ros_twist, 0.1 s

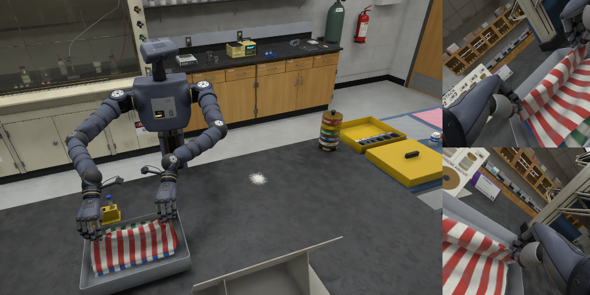R 806 -255 124, 41 2 -91, 91 4 41, 0, tips 14 37 125, 22 51 126, 4 51 126, -13 48 122, -28 49 109. L 773 -29 125, 40 -8 -91, -90 18 -41, 0, tips 14 -38 125, 17 -51 126, 3 -53 126, -13 -47 121, -28 -49 110. Base. Camera 1571 98 899, -84 12 -52, 17 98 -5

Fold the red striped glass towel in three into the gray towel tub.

right_twist: {linear: {x: -0.020, y: 0.002, z: -0.015}, angular: {x: 0.01, y: 0.09, z: 0.00}}
right_gripper: {position: 0.000}
right_thumb: {thumb_x: 0.000, thumb_y: 0.000, thumb_z: 0.000}
right_index: {index_x: 0.000, index_y: 0.000, index_z: 0.000}
right_middle: {middle_x: 0.000, middle_y: 0.000, middle_z: 0.000}
right_ring: {ring_x: 0.000, ring_y: 0.000, ring_z: 0.000}
right_little: {little_x: 0.000, little_y: 0.000, little_z: 0.000}
left_twist: {linear: {x: -0.022, y: 0.002, z: -0.016}, angular: {x: 0.10, y: 0.08, z: 0.00}}
left_gripper: {position: 0.000}
left_thumb: {thumb_x: 0.000, thumb_y: 0.000, thumb_z: 0.000}
left_index: {index_x: 0.000, index_y: 0.000, index_z: 0.000}
left_middle: {middle_x: 0.000, middle_y: 0.000, middle_z: 0.000}
left_ring: {ring_x: 0.000, ring_y: 0.000, ring_z: 0.000}
left_little: {little_x: 0.000, little_y: 0.000, little_z: 0.000}
cmd_vel: {linear: {x: 0.000, y: 0.000}, angular: {z: 0.00}}
